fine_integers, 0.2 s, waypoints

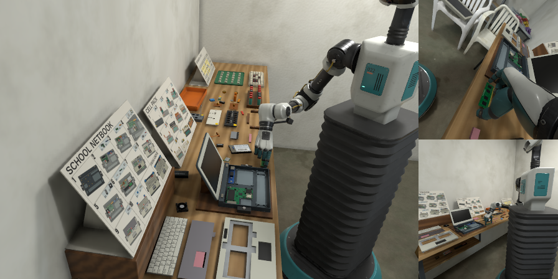R 333 -252 17, 0 0 -100, 73 69 0, 51, tips 15 2 124, 15 92 125, 6 43 74, -10 40 66, -21 39 60. Base. Camera 1289 524 810, -54 -67 -50, -79 61 3
33251,-25219,1661,12413,28801,-16,5081,1482,152,12408,1514,9161,12517,618,4306,7427,-976,4011,6612,-2123,3887,5967,0,0,0

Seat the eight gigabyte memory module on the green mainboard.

33250,-25215,1646,12459,28911,-26,4171,1482,733,12408,1513,8583,12516,620,4307,7439,-980,4011,6619,-2095,3891,5975,0,0,1
